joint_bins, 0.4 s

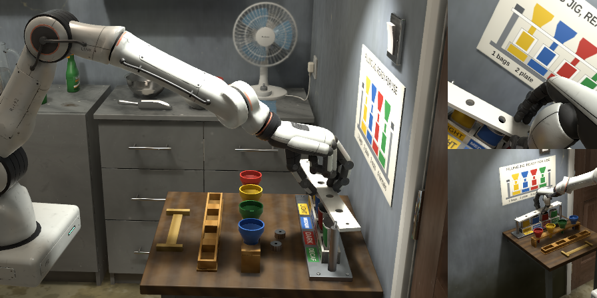R joints 0 23 92 34 16 -44, 822 65 133, 30 9 -95, 94 13 30, 29, tips 22 41 176, 33 87 176, 9 96 179, -15 61 79, -31 59 72. Torso joints 375. Base. Camera 754 -1206 694, -12 93 -35, 99 13 1

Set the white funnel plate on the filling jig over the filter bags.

128 128 127 129 129 124 59 128 117 130 128 129 128 129 140 132 128 128 128 128 128 128 128 128 128 128
